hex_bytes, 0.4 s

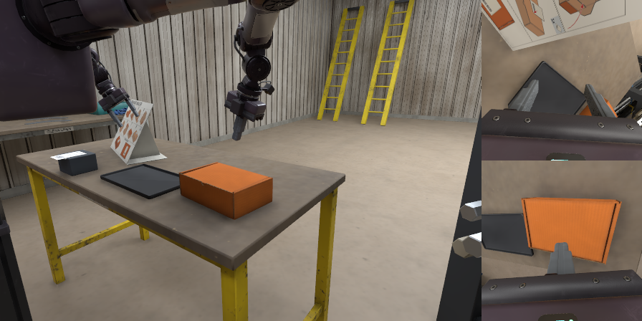R -15 171 851, -27 94 21, 73 34 -59, 0. L -483 167 1235, 50 87 1, 87 -50 0, 75. Base. Camera 1181, -1 28 96, 100 2 0

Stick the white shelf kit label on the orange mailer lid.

7F27D58047F68067FEFFA8147D07F47F17FD7FE5114DDA7FAA9
